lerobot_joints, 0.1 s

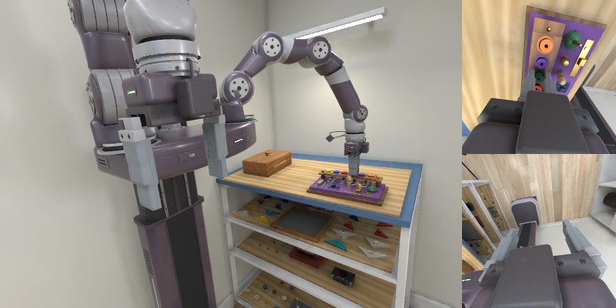R joints 12 -5 28 118 0 39 -12, 332 -246 315, 0 0 -100, 0 -100 0, 94. L joints 51 46 38 67 0 29 -50, 339 528 84, 0 0 -100, 1 -100 0, 19. Torso joints 874. Base. Camera 551 -401 405, -66 72 -23, 75 65 -11
{"right_j1.pos": 12.1, "right_j2.pos": -4.9, "right_j3.pos": 28.0, "right_j4.pos": 118.2, "right_j5.pos": 0.0, "right_j6.pos": 38.8, "right_j7.pos": -12.1, "right_grip.pos": 100, "left_j1.pos": 50.5, "left_j2.pos": 45.9, "left_j3.pos": 38.5, "left_j4.pos": 66.7, "left_j5.pos": -0.3, "left_j6.pos": 28.5, "left_j7.pos": -49.7, "left_grip.pos": 20, "t1.pos": 874.0, "forward.pos": 0.0, "left.pos": 0.0, "turn_left.pos": 0.0}

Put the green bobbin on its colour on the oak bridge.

{"right_j1.pos": 12.1, "right_j2.pos": -4.9, "right_j3.pos": 28.0, "right_j4.pos": 118.1, "right_j5.pos": 0.0, "right_j6.pos": 38.8, "right_j7.pos": -12.1, "right_grip.pos": 100, "left_j1.pos": 50.5, "left_j2.pos": 46.2, "left_j3.pos": 38.6, "left_j4.pos": 66.6, "left_j5.pos": -0.3, "left_j6.pos": 28.3, "left_j7.pos": -49.7, "left_grip.pos": 15, "t1.pos": 874.0, "forward.pos": 0.0, "left.pos": 0.0, "turn_left.pos": 0.0}
